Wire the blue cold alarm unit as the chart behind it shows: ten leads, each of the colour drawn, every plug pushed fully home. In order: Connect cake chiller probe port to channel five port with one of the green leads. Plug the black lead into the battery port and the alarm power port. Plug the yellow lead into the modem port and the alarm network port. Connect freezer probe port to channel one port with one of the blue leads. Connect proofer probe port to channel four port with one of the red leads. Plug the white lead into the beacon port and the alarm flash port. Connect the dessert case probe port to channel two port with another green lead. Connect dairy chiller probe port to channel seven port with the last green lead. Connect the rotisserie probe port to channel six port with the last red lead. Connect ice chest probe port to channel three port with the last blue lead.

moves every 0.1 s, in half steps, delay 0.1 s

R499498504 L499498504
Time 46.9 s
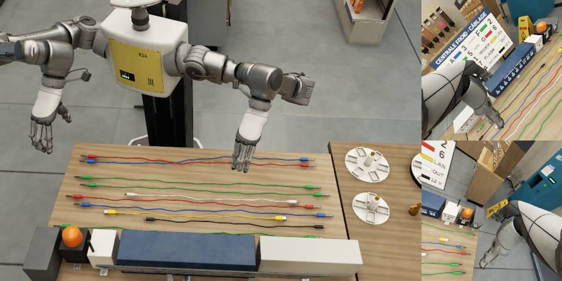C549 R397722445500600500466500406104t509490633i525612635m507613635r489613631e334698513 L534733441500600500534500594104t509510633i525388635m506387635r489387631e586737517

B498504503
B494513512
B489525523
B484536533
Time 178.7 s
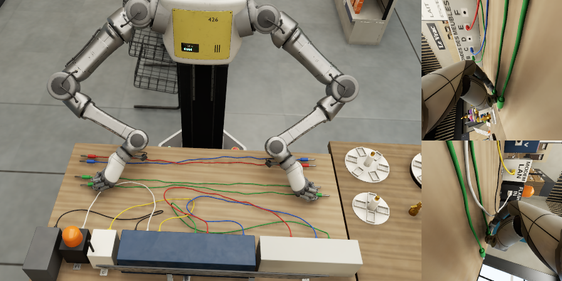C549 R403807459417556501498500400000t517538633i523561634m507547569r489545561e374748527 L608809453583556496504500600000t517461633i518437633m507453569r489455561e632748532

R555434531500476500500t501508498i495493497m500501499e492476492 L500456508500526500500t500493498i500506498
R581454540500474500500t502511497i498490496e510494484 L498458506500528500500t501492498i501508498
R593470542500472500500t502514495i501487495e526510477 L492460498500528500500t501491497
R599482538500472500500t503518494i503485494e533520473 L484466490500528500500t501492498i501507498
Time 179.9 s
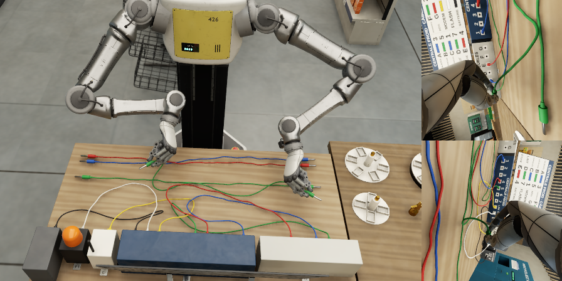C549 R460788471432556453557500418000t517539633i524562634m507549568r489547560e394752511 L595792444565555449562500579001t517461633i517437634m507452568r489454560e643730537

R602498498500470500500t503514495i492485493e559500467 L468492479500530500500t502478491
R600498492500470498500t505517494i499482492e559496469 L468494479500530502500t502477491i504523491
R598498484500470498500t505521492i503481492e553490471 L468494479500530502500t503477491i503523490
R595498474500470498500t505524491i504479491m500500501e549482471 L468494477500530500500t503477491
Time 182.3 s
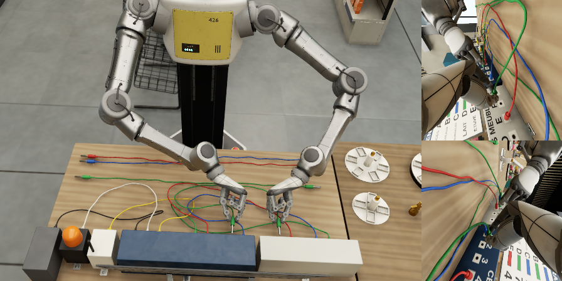C549 R530793418497556417600500497002t517538633i517563635m507549567r489547560e428738490 L568794417498556417600500497001t517461633i517436634m507452568r489453560e635739528

R496496504t505510497
Rt505510497
Rt505509497
Rt505509497
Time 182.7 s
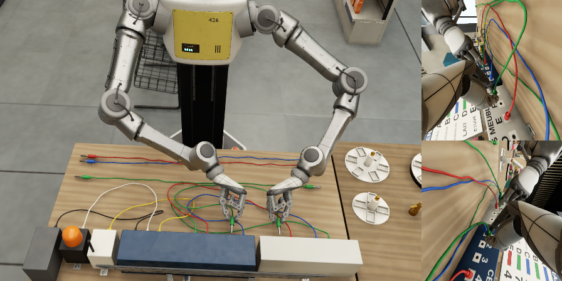C549 R529793418497556417600500497002t517538633i517563635m507549568r489547560e428738491 L568794417498556417600500497001t517461633i517436634m507452568r489453560e635739528

Rt505509497
R498500502t505510497 L496500502
R498512498t505510498 L496514498
R498524494t505510498 L498526494
R498526488t505510497 L498528490
R498520486t505510497 L498522486
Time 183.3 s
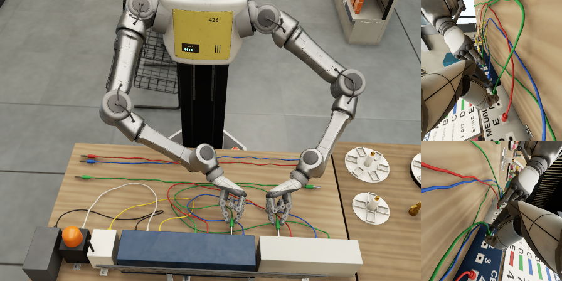C549 R529796418497556417600500497002t516538634i517563635m507549568r489547560e428740491 L567797417498556417600500497001t517461633i517436634m507452568r489453560e633742528

R498510486t505510497 L498510486
R498500488t505509497 L496500488
R498498490t505509497 L498496488
R498498490t505509497 L498498490
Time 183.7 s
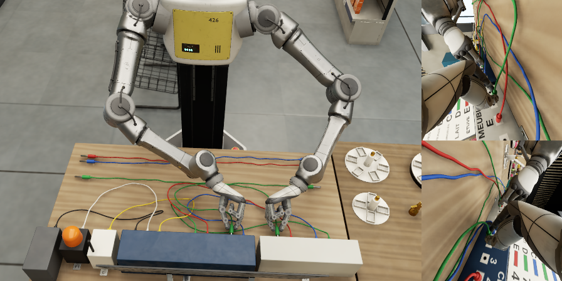C549 R529800414497556417600500497002t516538634i517563635m507549568r489547560e431743492 L567800413498556417600500497001t517461633i517436634m507452568r489453560e630745526

R498498490t505510497 L498498490
R498496492t505510497 L498496490
R498496496t505510497 Lt501492498
Rt505509497
